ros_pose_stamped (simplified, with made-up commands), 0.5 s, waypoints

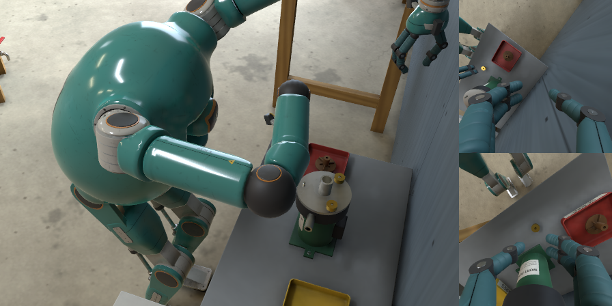R 369 7 123, 1 -1 -100, 51 86 0, 32, tips 0 -25 145, 12 24 147, -12 24 147. L 601 205 370, 2 2 -100, 84 54 2, 42, tips 0 30 145, 12 -29 147, -12 -29 147. Base. Camera 521 -857 1098, -22 65 -73, 94 34 1
right_pose: {position: {x: 0.3690, y: 0.0072, z: 0.1231}, orientation: {x: 0.262, y: 0.965, z: -0.002, w: 0.006}}
right_gripper: {position: 0.0324}
right_thumb: {thumb_x: 0.0000, thumb_y: -0.0252, thumb_z: 0.1450}
right_index: {index_x: 0.0115, index_y: 0.0242, index_z: 0.1466}
right_middle: {middle_x: -0.0115, middle_y: 0.0244, middle_z: 0.1467}
left_pose: {position: {x: 0.6013, y: 0.2048, z: 0.3704}, orientation: {x: 0.478, y: 0.878, z: 0.012, w: 0.003}}
left_gripper: {position: 0.0419}
left_thumb: {thumb_x: 0.0000, thumb_y: 0.0301, thumb_z: 0.1453}
left_index: {index_x: 0.0115, index_y: -0.0286, index_z: 0.1468}
left_middle: {middle_x: -0.0115, middle_y: -0.0291, middle_z: 0.1468}
base: {forward: 0.0000, left: 0.0000, turn_left: 0.000}

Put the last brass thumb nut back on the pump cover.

right_pose: {position: {x: 0.3689, y: 0.0057, z: 0.0151}, orientation: {x: 0.263, y: 0.965, z: 0.000, w: 0.006}}
right_gripper: {position: 0.0332}
right_thumb: {thumb_x: 0.0000, thumb_y: -0.0263, thumb_z: 0.1451}
right_index: {index_x: 0.0115, index_y: 0.0241, index_z: 0.1466}
left_pose: {position: {x: 0.6010, y: 0.2049, z: 0.3711}, orientation: {x: 0.478, y: 0.878, z: 0.012, w: 0.003}}
left_gripper: {position: 0.0422}
left_thumb: {thumb_x: 0.0000, thumb_y: 0.0301, thumb_z: 0.1454}
left_index: {index_x: 0.0115, index_y: -0.0291, index_z: 0.1463}
left_middle: {middle_x: -0.0115, middle_y: -0.0298, middle_z: 0.1464}
base: {forward: -0.0002, left: 0.0000, turn_left: 0.000}
